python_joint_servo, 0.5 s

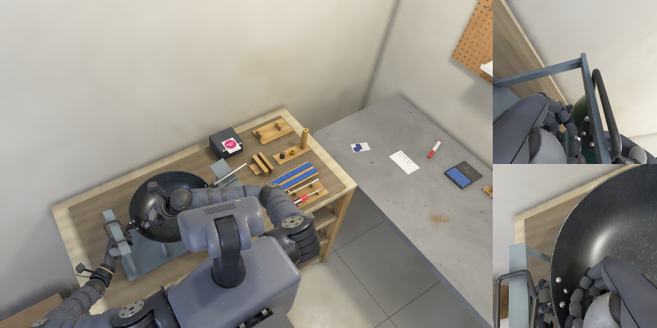R joints 51 21 -69 100 43 -63 121, 511 99 184, -11 83 -55, 77 -28 -58, 0, tips 17 39 106, 19 51 108, 6 43 68, -10 41 61, -21 40 55. L joints 46 48 -98 77 48 52 126, 516 141 159, 0 -95 32, -96 9 25, 0, tips 17 -36 106, 19 -55 108, 6 -44 68, -10 -41 61, -22 -40 55. Torso joints 775. Base. Camera -295 183 1478, 52 -34 -78, -52 -85 2
right.servo_j([0.888, 0.359, -1.213, 1.742, 0.753, -1.091, 2.104])
right.gripper.move(0.000)
right.move_thumb(0.017, 0.039, 0.106)
right.move_index(0.019, 0.051, 0.108)
right.move_middle(0.006, 0.043, 0.068)
right.move_ring(-0.010, 0.041, 0.061)
right.move_little(-0.021, 0.040, 0.055)
left.servo_j([0.809, 0.842, -1.707, 1.340, 0.829, 0.904, 2.192])
left.gripper.move(0.000)
left.move_thumb(0.017, -0.036, 0.106)
left.move_index(0.019, -0.055, 0.108)
left.move_middle(0.006, -0.044, 0.068)
left.move_ring(-0.010, -0.041, 0.061)
left.move_little(-0.022, -0.040, 0.055)
torso.move(0.775)
base.move(0.000, 0.000, 0.000)

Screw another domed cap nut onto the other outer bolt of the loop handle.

right.servo_j([0.889, 0.359, -1.212, 1.744, 0.752, -1.093, 2.106])
right.move_thumb(0.018, 0.041, 0.105)
right.move_index(0.019, 0.049, 0.107)
right.move_middle(0.006, 0.043, 0.069)
right.move_little(-0.021, 0.039, 0.056)
left.servo_j([0.786, 0.837, -1.699, 1.374, 0.894, 0.926, 2.152])
left.move_thumb(0.018, -0.038, 0.105)
left.move_index(0.019, -0.054, 0.107)
left.move_middle(0.006, -0.044, 0.069)
left.move_ring(-0.010, -0.041, 0.060)
left.move_little(-0.021, -0.040, 0.055)
torso.move(0.774)
